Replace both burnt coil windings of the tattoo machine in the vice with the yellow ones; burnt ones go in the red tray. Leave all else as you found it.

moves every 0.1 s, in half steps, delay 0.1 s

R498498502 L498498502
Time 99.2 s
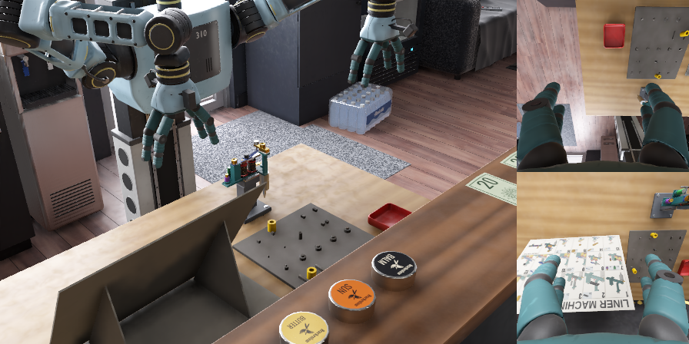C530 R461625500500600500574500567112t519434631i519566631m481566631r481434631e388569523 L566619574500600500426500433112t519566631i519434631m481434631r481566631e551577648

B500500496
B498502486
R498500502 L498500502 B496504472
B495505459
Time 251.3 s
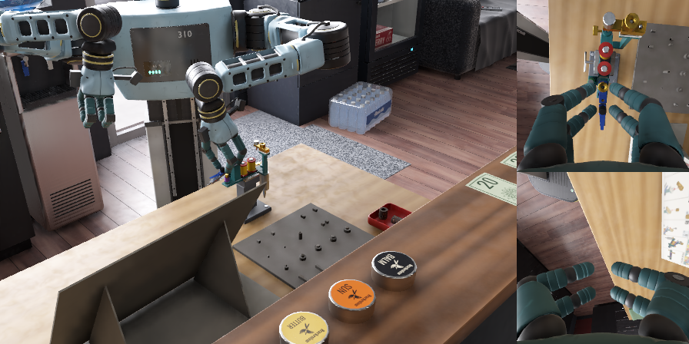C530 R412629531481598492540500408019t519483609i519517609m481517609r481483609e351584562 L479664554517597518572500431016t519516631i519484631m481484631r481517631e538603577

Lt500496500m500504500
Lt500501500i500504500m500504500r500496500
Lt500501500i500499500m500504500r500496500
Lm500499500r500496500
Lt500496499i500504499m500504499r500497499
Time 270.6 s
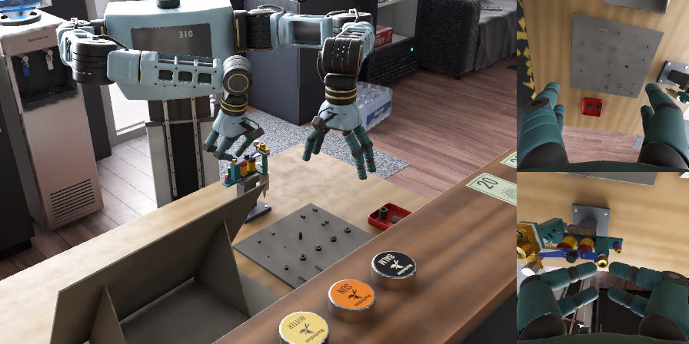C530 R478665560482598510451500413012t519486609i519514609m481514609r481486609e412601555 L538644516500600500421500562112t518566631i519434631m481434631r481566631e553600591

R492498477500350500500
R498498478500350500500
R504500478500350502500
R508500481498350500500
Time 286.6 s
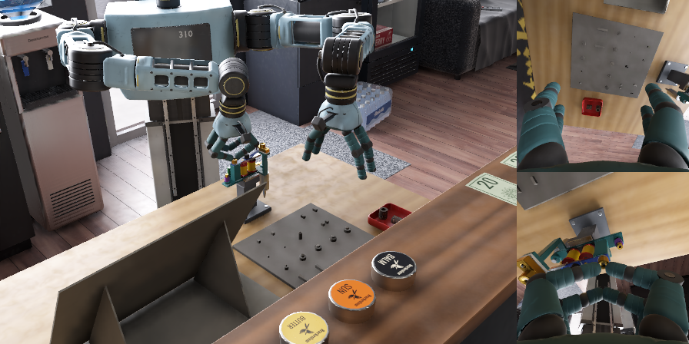C530 R482666563496598519402500478004t519491608i519511608m481505608r481494608e407603553 L538644516500600500421500562112t518566631i519434631m481434631r481566631e553600591

R520506500502654500500
R518504496502654500500
R517504489504654500500
R513504485504652498500
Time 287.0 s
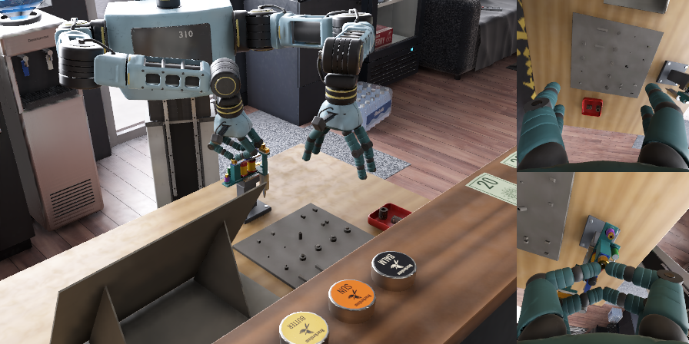C530 R486666562512598515418501558004t519490608i519511608m481505608r481494608e403601552 L538644516500600500421500562112t518566631i519434631m481434631r481566631e553600591

R510504483502652498500e490462503
R506504480502654498500e499454508
R500504478502654498500
R496504480502654498500
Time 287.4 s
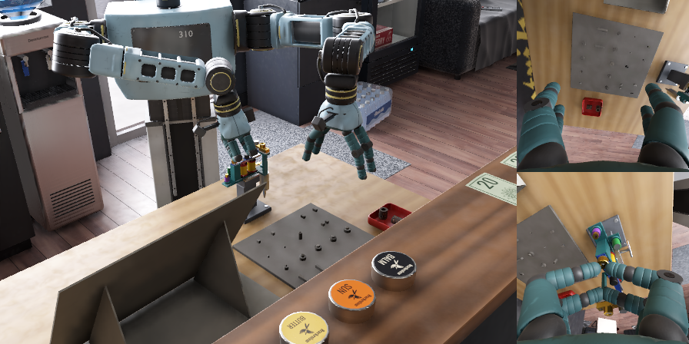C530 R488666559520598504478501598004t519490608i519511608m481505608r481494608e402596553 L538644516500600500421500562112t518566631i519434631m481434631r481566631e553600591

R490506479502652498500
R486506481500652498500
R481504484500654500500
R481502488500628500500t500503498i500495497m500496497r500504497
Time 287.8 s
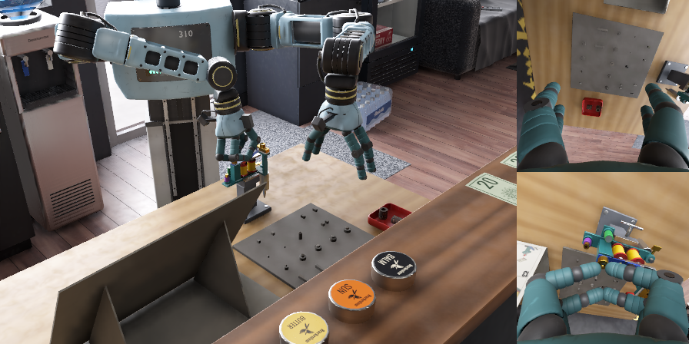C530 R487666554515598487566500576004t519490608i519511608m481505608r481494608e406586556 L538644516500600500421500562112t518566631i519434631m481434631r481566631e553600591

R486498495500584500500t500499500i500499500m500501500r500499500
R494496501498518498500t500498500i500502500m500502500r500498500
R503494508498448498500t500495500i500505500m500504500r500496500
R509496515500394498500t500497500m500504500r500496500
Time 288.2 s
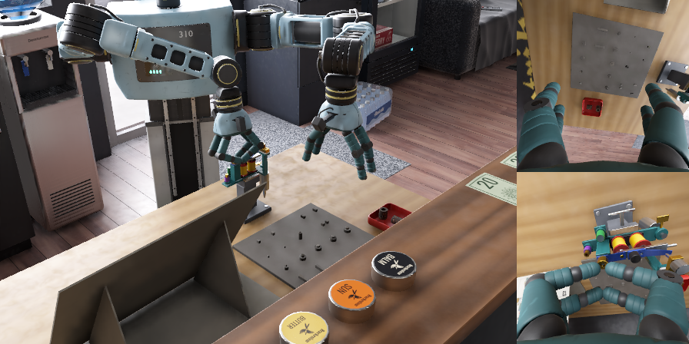C530 R486665553512598483582500558007t519488608i519512608m481508608r481492608e407585558 L538644516500600500421500562112t518566631i519434631m481434631r481566631e553600591

R510498521500366500500t500497500i500502500m500506500r500494500
R510498523500354500500t500499501m500505501r500495501
R506498525500352500500i500500501m500504501
R502498526500350498500
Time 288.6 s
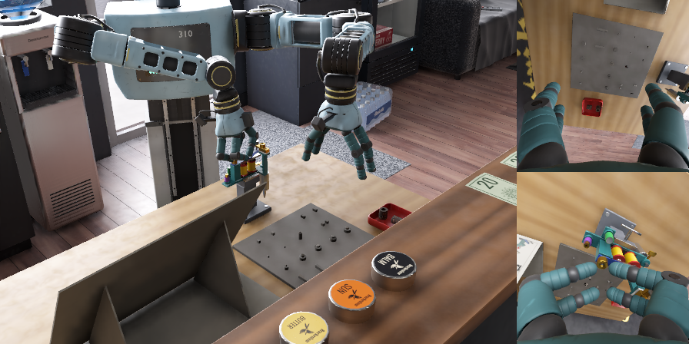C530 R487665556519598494529500596012t519486609i519514608m481513608r481487608e404589555 L538644516500600500421500562112t518566631i519434631m481434631r481566631e553600591

R496500526500350498500
R490500525500350498500r500499500
R484500523500350498500
R480500520500350498500
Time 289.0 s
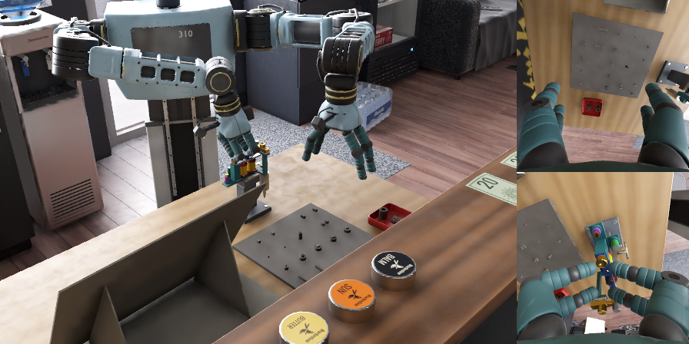C530 R487665561516598512440500580013t519486609i519515609m481514609r481486609e402599552 L538644516500600500421500562112t518566631i519434631m481434631r481566631e553600591

R478500516500350498500
R475500512500350500500
R473498508500350500500
R474498502500350500500
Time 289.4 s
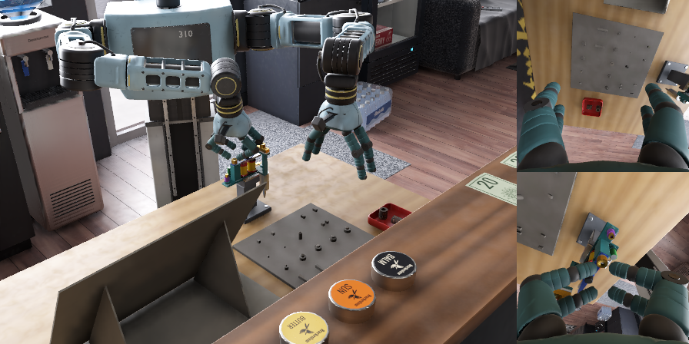C530 R483665563502598521400500509013t519486609i519515609m481514609r481485609e406603553 L538644516500600500421500562112t518566631i519434631m481434631r481566631e553600591

R474500498500350500500
R475500492500350500500
R477500486500350500500
R481498482500350500500
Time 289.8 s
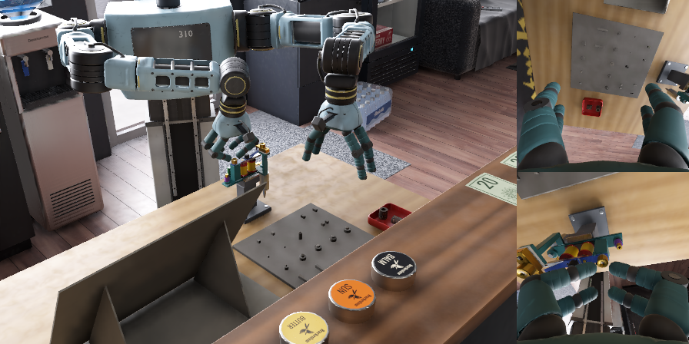C530 R479665562488598517420500440013t519486609i519515609m481514609r481485609e409604554 L538644516500600500421500562112t518566631i519434631m481434631r481566631e553600591

R486498481500350500500
R490498479500350500500
R496498478500350500500
R500498478498350500500
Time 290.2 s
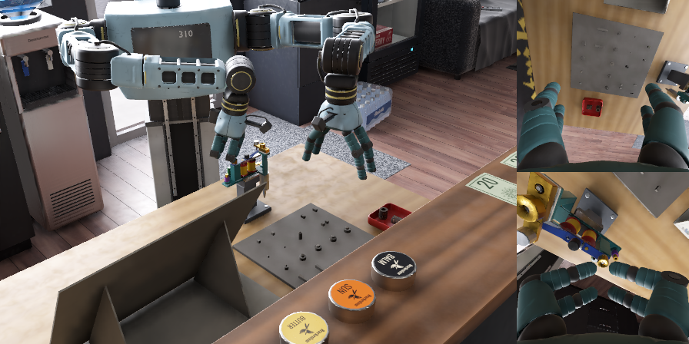C530 R477665558480598500501500400013t519486609i519515609m481514609r481485609e412603555 L538644516500600500421500562112t518566631i519434631m481434631r481566631e553600591

R506500478498350500500
R510500481498350500500
R514500483500350500500
R517500487500350502500t500505500i500495500m500495500r500505500
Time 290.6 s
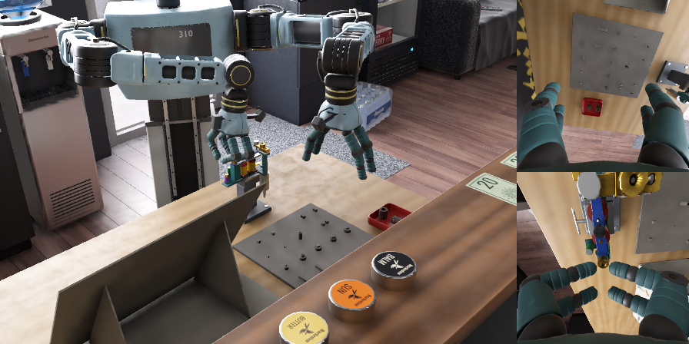C530 R479665554485598486567500426013t519486609i519515609m481514609r481485609e411602555 L538644516500600500421500562112t518566631i519434631m481434631r481566631e553600591

R521506492500350500500
R518508496498374500500t500505500i500495500m500495500
R510506499498418500500t500505500i500495500m500495500r500505500
Rt500500499i500501500m500495500r500505500
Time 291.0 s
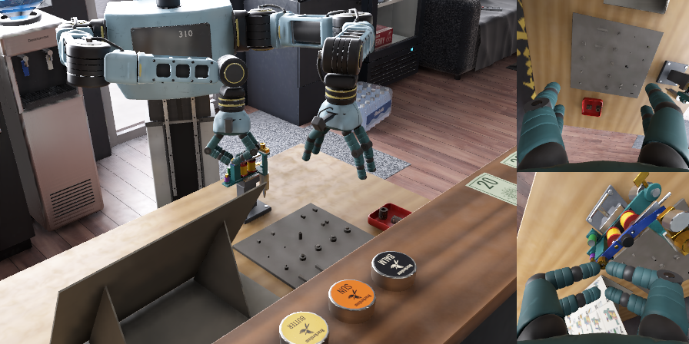C530 R482666553500598479600500499005t519490609i519511609m481509609r481490609e407601553 L538644516500600500421500562112t518566631i519434631m481434631r481566631e553600591

Rt500499500m500495500r500505500
Rt500502499i500497498m500499499r500501499
Rt500504499i500495498m500497497r500503497
hold
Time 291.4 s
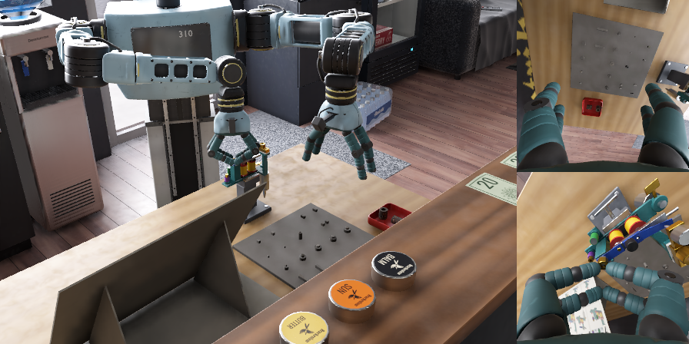C530 R483666552501598479600500506004t519491608i519511608m481506609r481493608e407601553 L538644516500600500421500562112t518566631i519434631m481434631r481566631e553600591

R496504502500510500500i500495498
R490506503500548500500i500494497m500497497
R484506505500592500500
R477506508500628500500t500504498i500493496m500496497r500504497
R477506512500646500500
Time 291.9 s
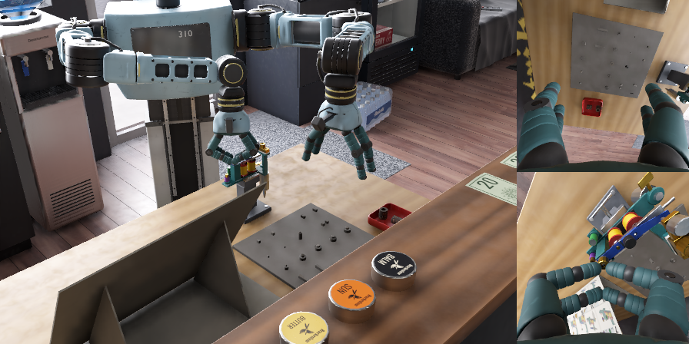C530 R481666553496598480597500478004t519491609i519511608m481506608r481493608e409601554 L538644516500600500421500562112t518566631i519434631m481434631r481566631e553600591

R478506516500652502500t500505497i500492495m500495496r500505496
R480504520500652502500
R484504523498652502500t500506496i500490494m500494495r500506495
R488504525498654502500
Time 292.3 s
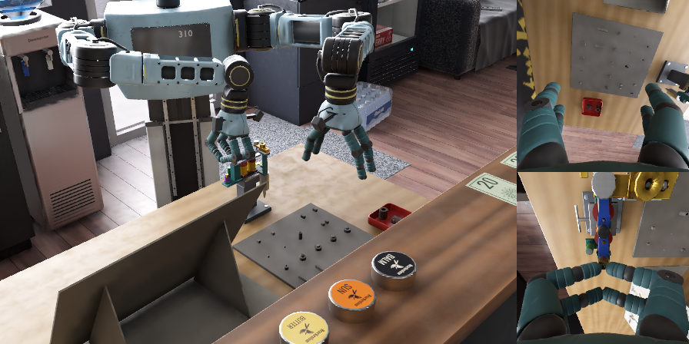C530 R478666555483598490550500414004t519491608i519511608m481506607r481494607e412603555 L538644516500600500421500562112t518566631i519434631m481434631r481566631e553600591

R494504526500654502500
R498504526500654502500e498506500
R504504524502654502500e492504497
R508504523502654502500e486504495
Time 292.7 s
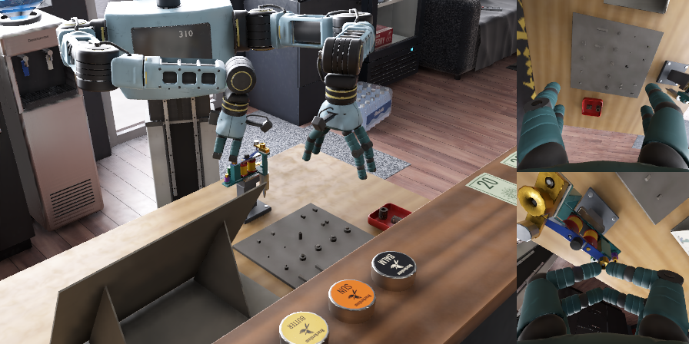C530 R478666559481598504480500402004t519491608i519511608m481505607r481494607e412604555 L538644516500600500421500562112t518566631i519434631m481434631r481566631e553600591

R512504521502654502500e481506492
R515504517502654502500e477506490
R517504514502652502500
R519504508502652500500
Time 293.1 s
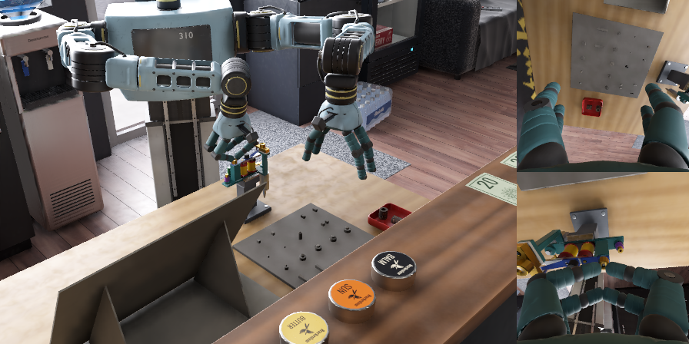C530 R481666562492598518409500459004t519491608i519511608m481505607r481494607e408604553 L538644516500600500421500562112t518566631i519434631m481434631r481566631e553600591

R520504504502654500500
R520504498502654500500
R519504494502654500500
R515504489502654500500
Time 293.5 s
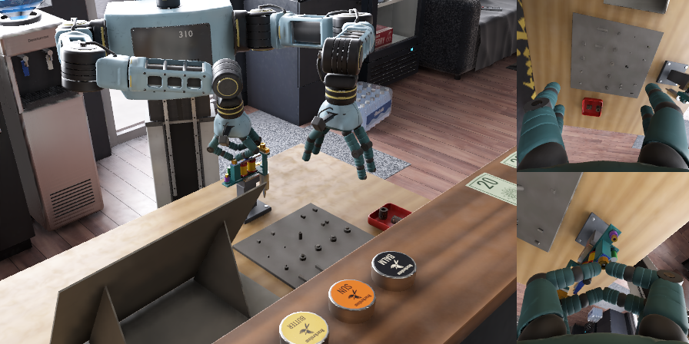C530 R484666563506598519405500530004t519491608i519511608m481505607r481494607e404603552 L538644516500600500421500562112t518566631i519434631m481434631r481566631e553600591

R511504485502654498500
R508504483502654498500
R504504480502654498500
R500504480502652498500
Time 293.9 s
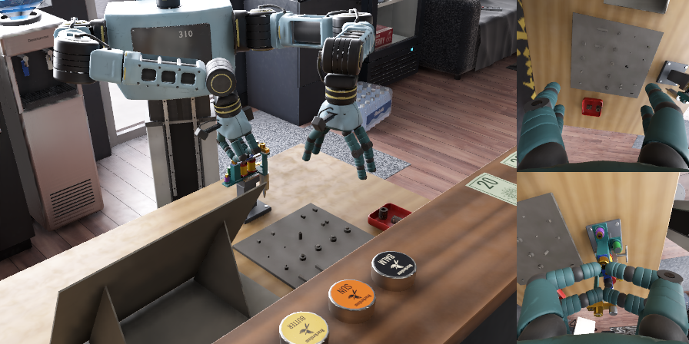C530 R487666559519598505468501595004t519491608i519511608m481505607r481494607e402596552 L538644516500600500421500562112t518566631i519434631m481434631r481566631e553600591

R494504479502652498500
R490504481502654498500
R483504482500654498500
R483504484500646498500
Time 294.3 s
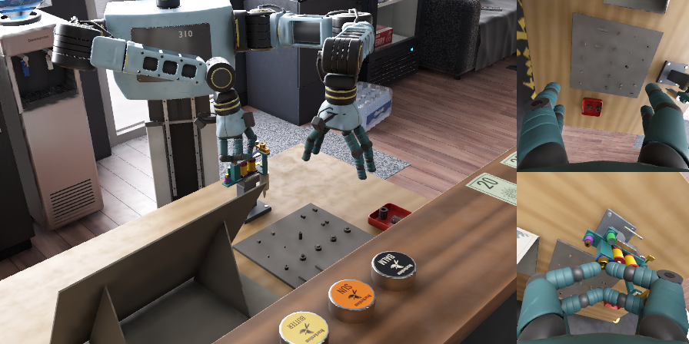C530 R487666555518598490548500588004t519491608i519510608m481505607r481494607e405590555 L538644516500600500421500562112t518566631i519434631m481434631r481566631e553600591

R485504489498608498500
hold
R494504497500528500500
hold
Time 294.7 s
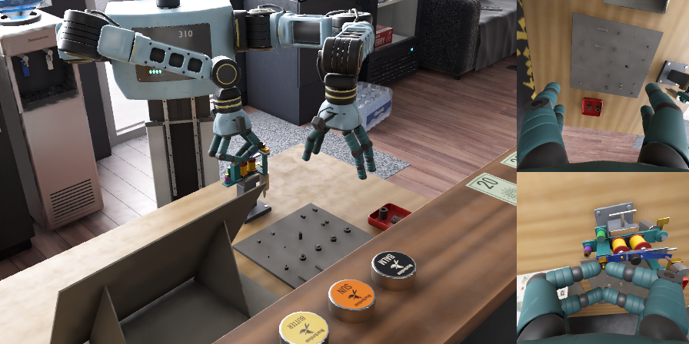C530 R485666553510598482587500550004t519491608i519510608m481505607r481494607e407587557 L538644516500600500421500562112t518566631i519434631m481434631r481566631e553600591

R498504500500506500500
hold
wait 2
R498500502500500500500
hold
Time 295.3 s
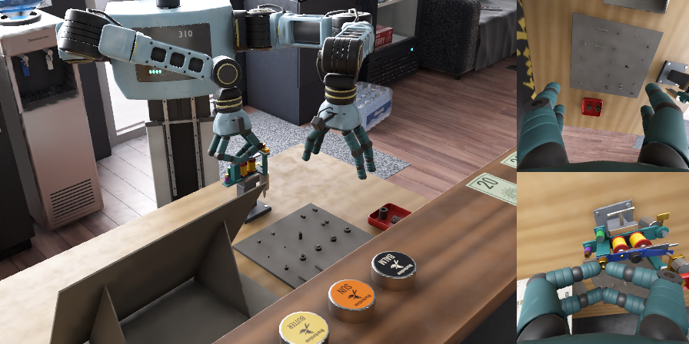C530 R485666553510598482588500548004t519491608i519511608m481505607r481494607e407587557 L538644516500600500421500562112t518566631i519434631m481434631r481566631e553600591

hold
hold
R498498502500500500500
hold
hold
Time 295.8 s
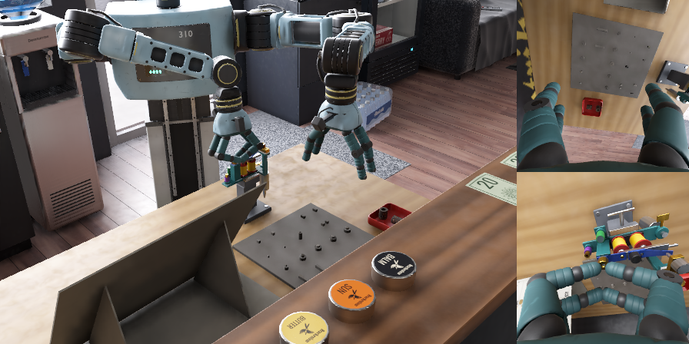C530 R485666553509598482587500549004t519491609i519510609m481505607r481494607e407587557 L538644516500600500421500562112t518566631i519434631m481434631r481566631e553600591

Rm500495496r500505496
Rt500505497i500493496m500496497r500503497
Rt500501499i500498499m500500499r500500499
Rt500499500i500501500m500503500r500497500
R498500502t500496500i500504500m500506500r500495500
Rt500494500i500506500m500508500r500492500
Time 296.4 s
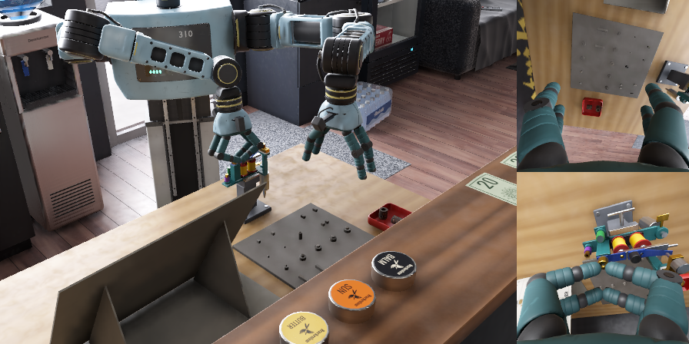C530 R485666553509598482587500549006t519490609i519511609m481508607r481491607e407587557 L538644516500600500421500562112t518566631i519434631m481434631r481566631e553600591

Rt500493500i500506500m500510501r500491501
hold
Rm500505501r500495501
R498496502r500498501
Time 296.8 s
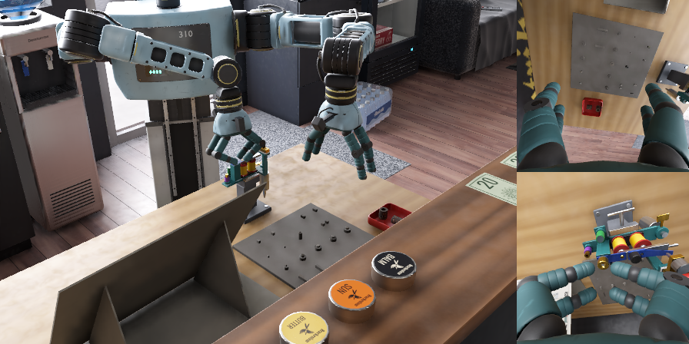C530 R485666553509598482587500549018t519483609i519517609m481517608r481483608e407587557 L538644516500600500421500562112t518566631i519434631m481434631r481566631e553600591

R498480502498492498500m500501501
R492460501498482498500m500500501r500500501
R466438499500478498500
R436422498500478500500
